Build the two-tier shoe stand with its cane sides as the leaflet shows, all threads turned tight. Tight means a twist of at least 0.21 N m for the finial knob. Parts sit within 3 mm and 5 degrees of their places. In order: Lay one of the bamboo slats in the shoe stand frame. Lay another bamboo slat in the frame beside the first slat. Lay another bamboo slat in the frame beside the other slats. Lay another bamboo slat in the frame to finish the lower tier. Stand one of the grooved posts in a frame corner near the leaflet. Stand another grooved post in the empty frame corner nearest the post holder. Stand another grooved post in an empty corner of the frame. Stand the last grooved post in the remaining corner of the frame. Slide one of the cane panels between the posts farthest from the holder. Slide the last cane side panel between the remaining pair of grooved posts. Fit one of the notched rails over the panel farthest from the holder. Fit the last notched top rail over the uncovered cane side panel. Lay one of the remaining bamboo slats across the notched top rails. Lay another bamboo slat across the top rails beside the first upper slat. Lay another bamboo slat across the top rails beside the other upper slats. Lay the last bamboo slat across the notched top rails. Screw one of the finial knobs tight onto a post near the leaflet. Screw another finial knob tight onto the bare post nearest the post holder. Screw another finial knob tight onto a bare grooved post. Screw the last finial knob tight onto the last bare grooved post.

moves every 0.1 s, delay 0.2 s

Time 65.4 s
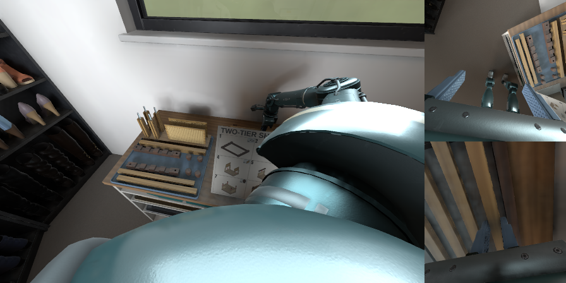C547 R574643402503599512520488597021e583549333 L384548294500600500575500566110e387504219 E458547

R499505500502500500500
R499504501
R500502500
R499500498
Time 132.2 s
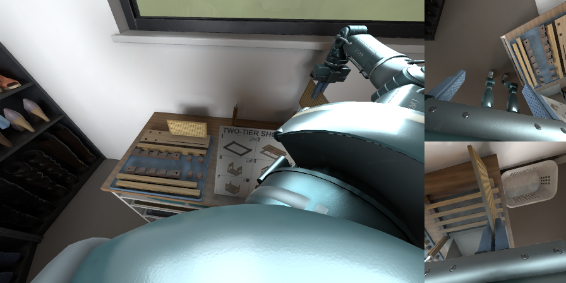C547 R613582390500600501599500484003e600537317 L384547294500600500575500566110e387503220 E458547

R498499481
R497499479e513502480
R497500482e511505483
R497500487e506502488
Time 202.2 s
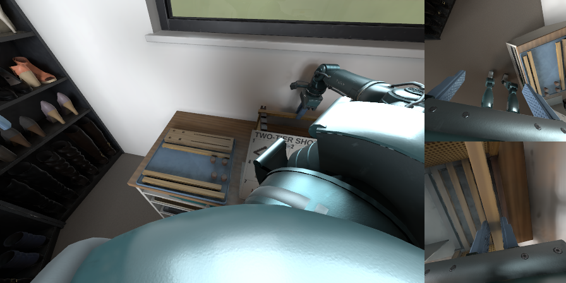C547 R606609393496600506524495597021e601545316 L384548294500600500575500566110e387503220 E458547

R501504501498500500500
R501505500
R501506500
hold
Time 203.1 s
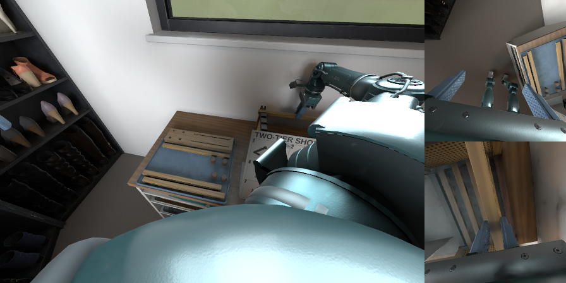C547 R606609393495600501524500597021e598543319 L384548294500600500575500566110e387503220 E458547

R501501500
R501503500
R501504500
R501504500
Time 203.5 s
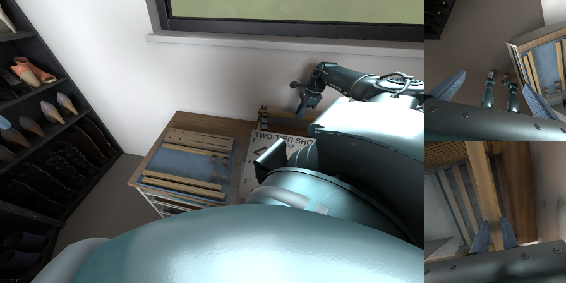C547 R607610393494600501524500597021e598543320 L384548294500600500575500566110e387503220 E458547

hold
R500504500
hold
R501504500
hold
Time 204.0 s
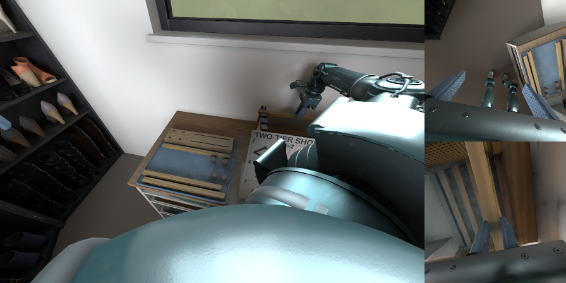C547 R607610393494600501524500597021e598543320 L384548294500600500575500566110e387503220 E458547

hold
R501501500
R501498500
R499497501
R497498501
R497500501
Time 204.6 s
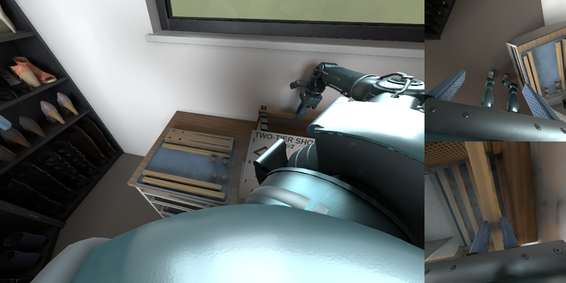C547 R607609393495600501524501597021e598543319 L384548294500600499575500566110e387503219 E458547

R499503500
R500503500
R501504500
hold
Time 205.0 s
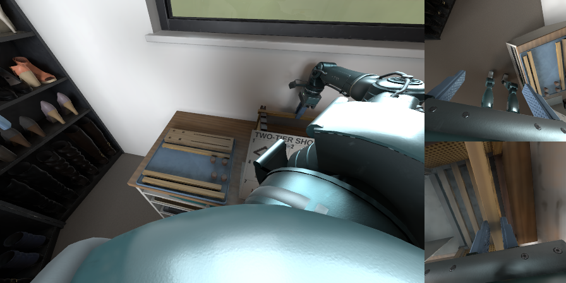C547 R606610393494600501524500597021e598543320 L384548294500600500575500566110e387503220 E458547

R500504500
hold
hold
R500501500
R500498500
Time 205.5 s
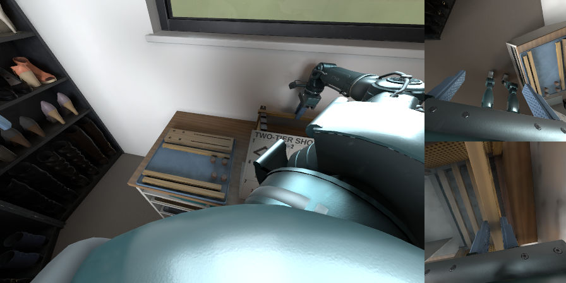C547 R606610394494600501524500597021e598543320 L384548294500600500575500566110e387503220 E458547

R500498500500500499500
R499498500
R499500500
R499502500
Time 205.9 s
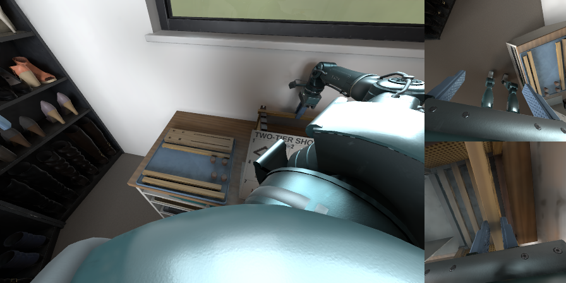C547 R606609393495600501524500597021e598543319 L384548294500600500575500566110e387503220 E458547

R500503501
R500504500
R500504500
hold
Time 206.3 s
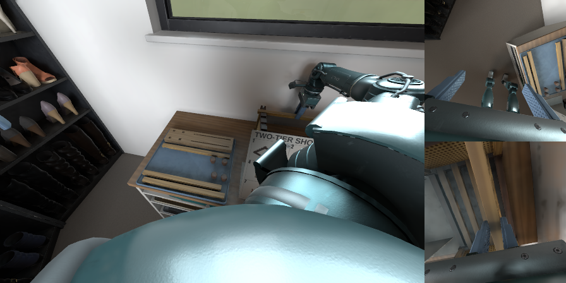C547 R606610394495600501524500597021e598543320 L384548294500600500575500566110e387503220 E458547

hold
hold
R501501500
R501498500
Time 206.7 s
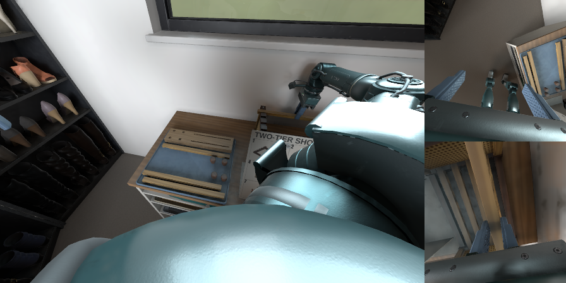C547 R606610394495600501524500597021e598543320 L384548294500600500575500566110e387503220 E458547

R503498500
R505498499
R504500499
R502503500
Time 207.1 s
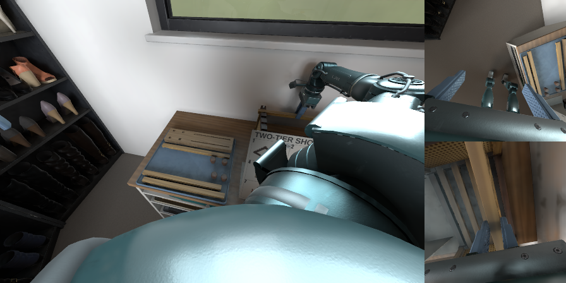C547 R607609393495600501524500597021e598543319 L384548294500600500575500566110e387503220 E458547

R500504500
R499503500
hold
R500502500
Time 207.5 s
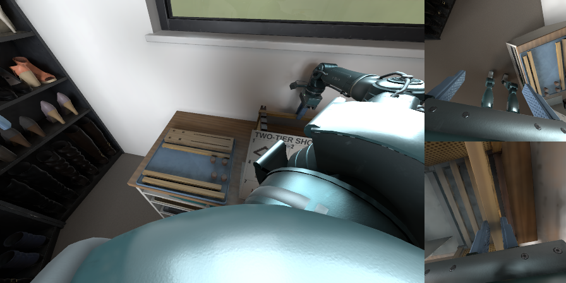C547 R607610393496600501524500597021e598543320 L384548294500600500575500566110e387503220 E458547

hold
hold
R500502500500500501513
hold
hold
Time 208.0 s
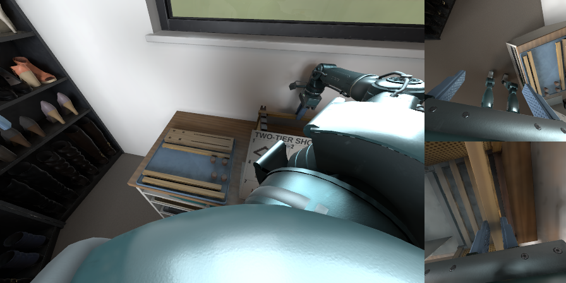C547 R607611393496600501524500597022e598543320 L384548294500600500575500566110e387503220 E458547

hold
R501494499e502504497
R501483498e504506495
R505471493500500499500
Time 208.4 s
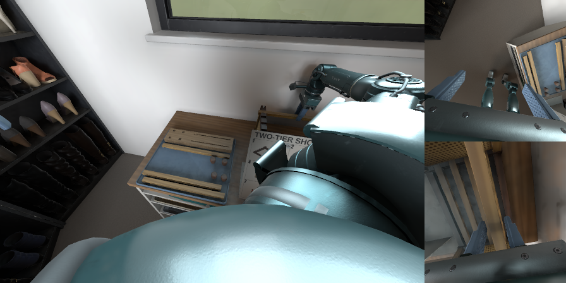C547 R607609393495600501524500597034e598543319 L384548294500600500575500566110e387503220 E458547

R510460484500500498500
R516455477500500498500
R519456474499500497500
R516465476
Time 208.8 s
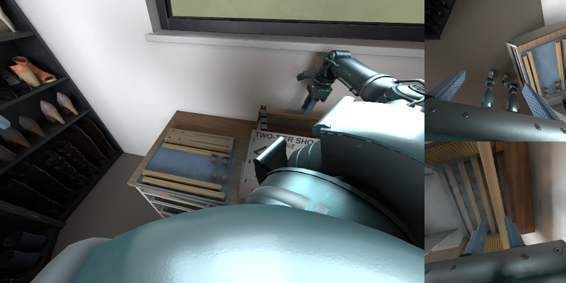C547 R611594387497600501523499597034e603546312 L384548294500600500575500566110e387503220 E458547

R511476483499500498500
R507487490
R502495496
hold
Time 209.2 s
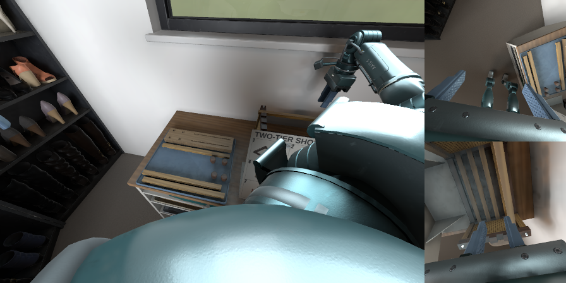C547 R616582379500600501524500597034e606546307 L384548294500600500575500566110e387503220 E458547

hold
hold
R490502498500500500497
R477505496e504498493
R462508494e505498490
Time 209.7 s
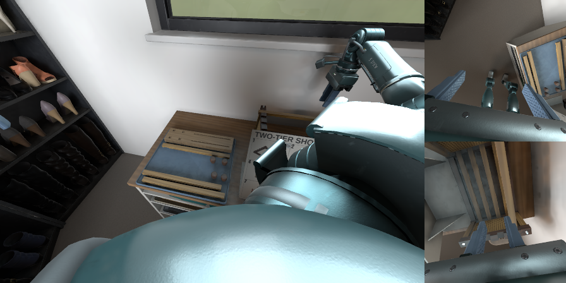C547 R616582379500600500524500597034e606546306 L384548294500600500575500566110e387503220 E458547

R451510491e504501492
R444511490e502504495
R441512490e500503499
R440512490
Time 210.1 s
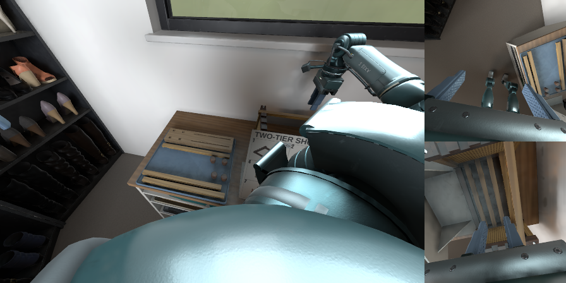C547 R598586376500600500524499597031e608546303 L384548294500600499575500566110e387503220 E458547

R440511489
R440511490
R440512490
R441512490e488497521
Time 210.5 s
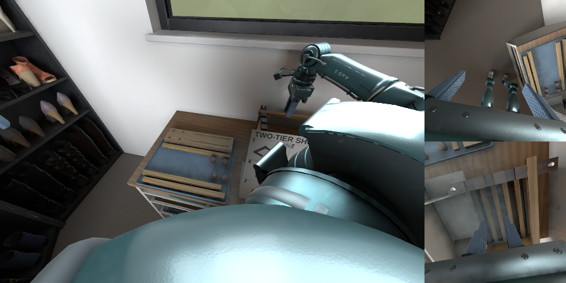C547 R573591372501600500524499597031e606545307 L384548294500600500575500566110e387503220 E458547

R441512489
R441511490
R441513490
R444520491
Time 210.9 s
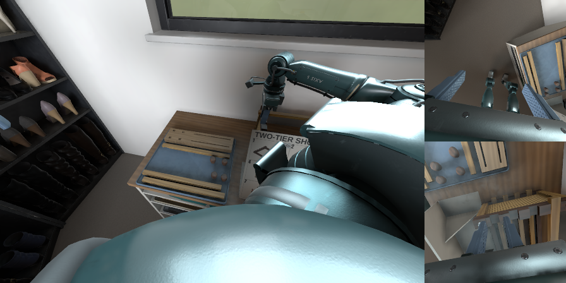C547 R547596368501600501524499597031e600542318 L384548294500600500575500566110e387503220 E458547

R451529492
R465542494
R479552496
R487555498
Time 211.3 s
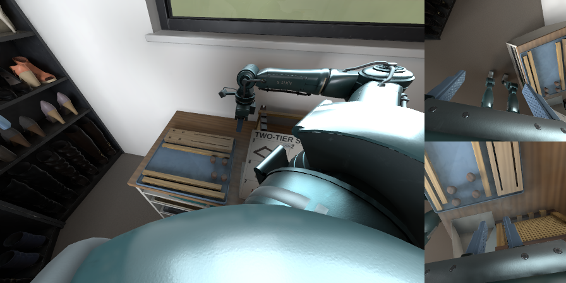C547 R523610364501600500524499597031e588539331 L384548294500600500575500566110e387503220 E458547

R491551499
R494538500
R497524501
R499511501
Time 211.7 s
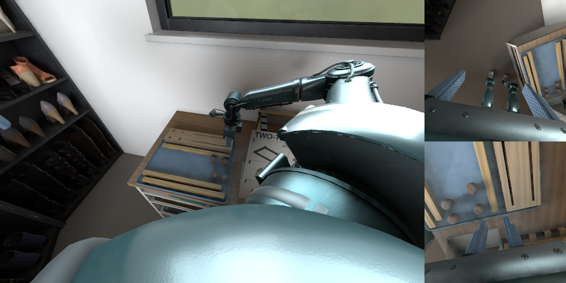C547 R518629363501600500524500597031e579541337 L384548294500600500575500566110e387503220 E458547

R500503500
R500500500
hold
R499500501
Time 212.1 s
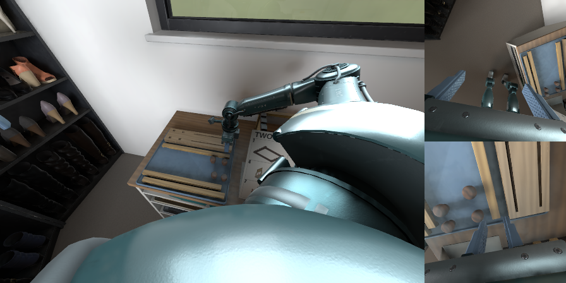C547 R518634363500600501523499597031e578542337 L384548294500600500575500566110e387503220 E458547

R491502502
R480504504e479499512
R466507508
R454508511
R448510511
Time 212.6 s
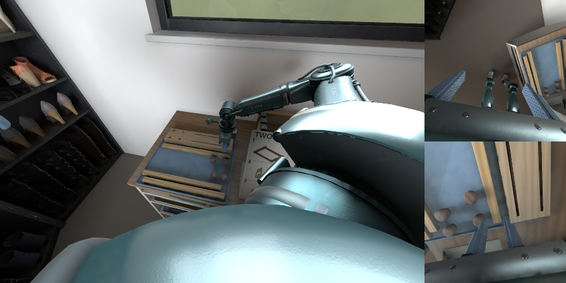C547 R512635365500600501523499597031e569542342 L384548294500600500575500566110e387503220 E458547

R446510512
R449510511
R454509510
R466508508
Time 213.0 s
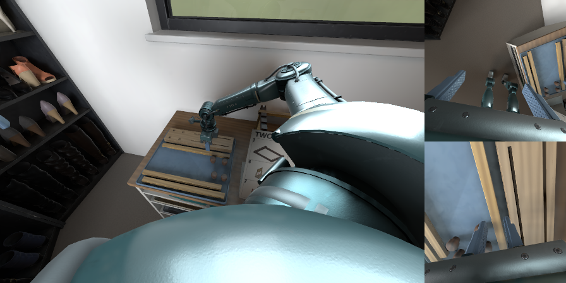C547 R489639370500600500524499597031e547546348 L384548294500600500575500566110e387503220 E458547

R479507505
R491504502
hold
hold
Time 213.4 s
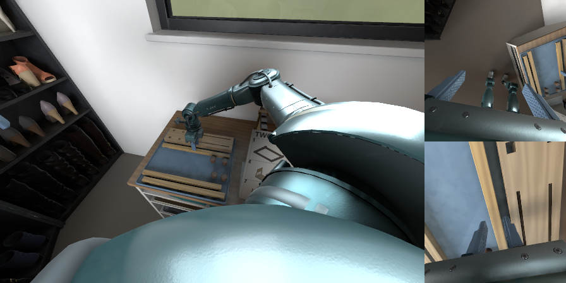C547 R476642373500600500523499597031e536550348 L384548294500600500575500566110e387503220 E458547

R500509501
R500518501e491507499
R500520500
R500516500
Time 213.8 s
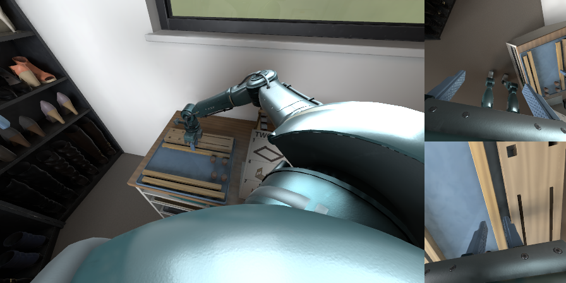C547 R476645373500600501523499597031e534551348 L384548294500600500575500566110e387503220 E458547

R501510500
hold
R500500500
R500500500500500500469
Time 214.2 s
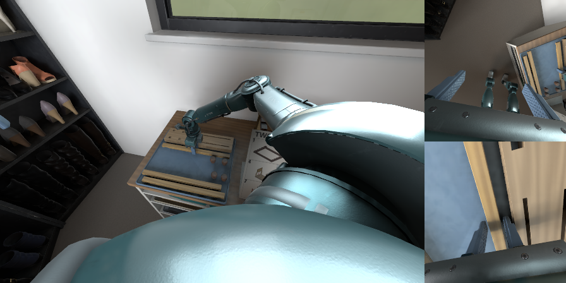C547 R476651373500600501523499597031e533554347 L384548294500600500575500566110e387503220 E458547

hold
R500500500
hold
hold
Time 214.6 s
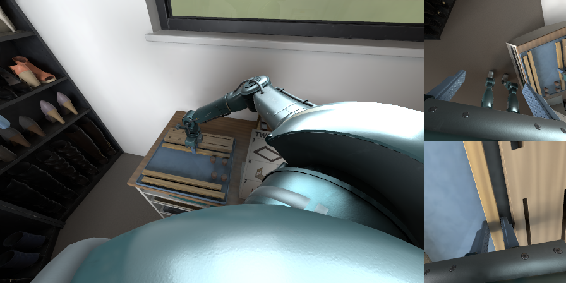C547 R476651373500600501523499597022e533554347 L384548294500600500575500566110e387503220 E458547

hold
R501489500
R502476500
R507461501
R515451503
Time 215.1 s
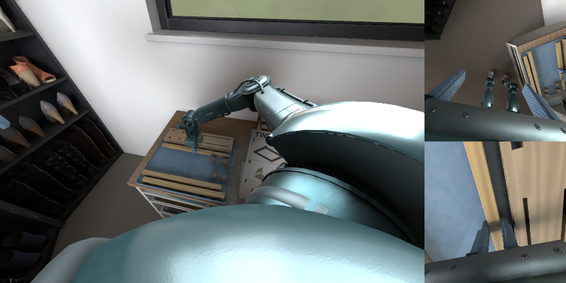C547 R477648373500600501523499597021e535551348 L384548294500600499575500566110e387503220 E458547

R525448505
R532449505
R536450506
R537450507
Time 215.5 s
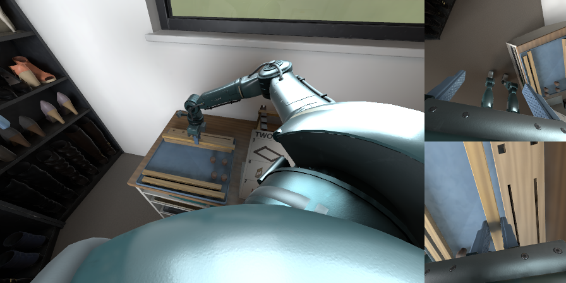C547 R486625374500600501523499597021e550540348 L384548294500600500575500566110e387503220 E458547

R539453507
R542457507
R548468509
R555480510
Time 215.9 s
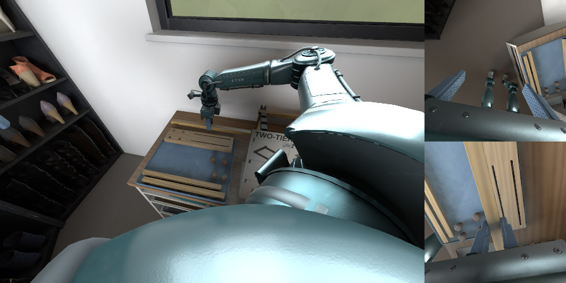C547 R503604377500600501523499597021e569535342 L384548294500600500575500566110e387503220 E458547

R559489511
R559493511
R560496511
R560497511
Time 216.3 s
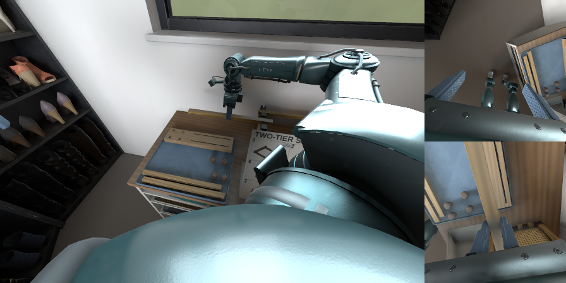C547 R525598381499600501523500597021e585537333 L384548294500600500575500566110e387503220 E458547

R560496511
R559496510
R557496510
R552497509e510508486
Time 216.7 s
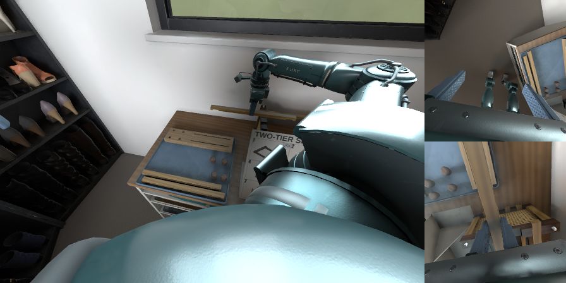C547 R551597385499600500523500597021e595540323 L384548294500600500575500566110e387503220 E458547

R538498507
R524499505
R511499502
hold
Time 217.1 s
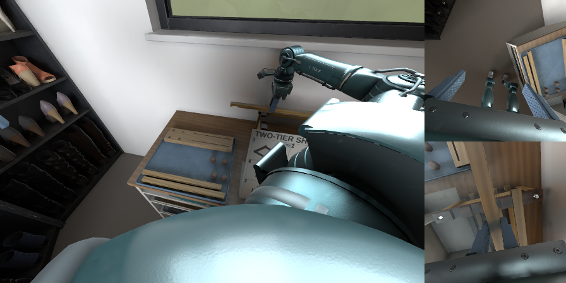C547 R571595388499600500523500597021e599541319 L384547294500600500575500566110e387503220 E458547

R500499500
hold
R502500500
R511502498
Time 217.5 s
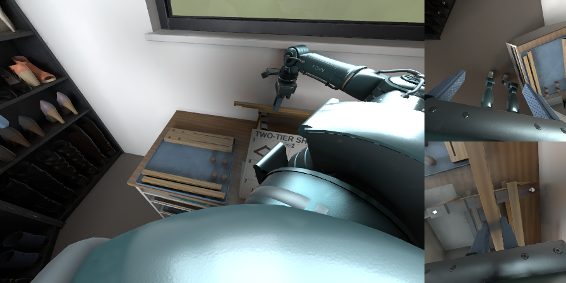C547 R573595389500600500524500597021e599541318 L384547294500600500575500566110e388503220 E458547

R524505495
R541508491501500500500e513509479
R554510489502500500500e515511475
R556511488503500500500e514511475
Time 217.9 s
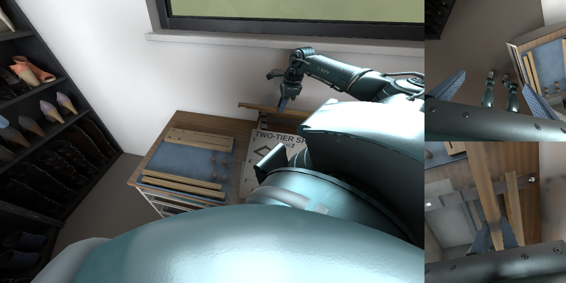C547 R583597386500600501523499597021e602544313 L384547294500600500575500566110e388503220 E458547

R550512489503500499500e511509478
R532513493504500498500
R514514497506500498500
R504511499508500498500
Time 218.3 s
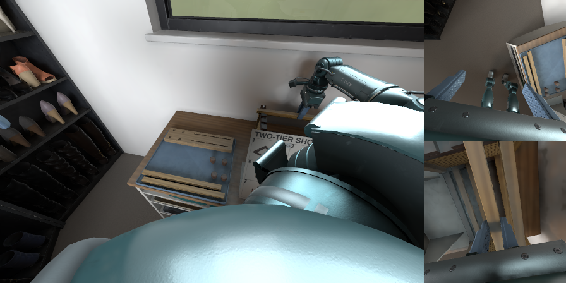C547 R603603382501600506523494597021e607548304 L384548294500600500575500566110e387503220 E458547

R500507500509500498500
R500505500506500499500
R500505500
R500504500
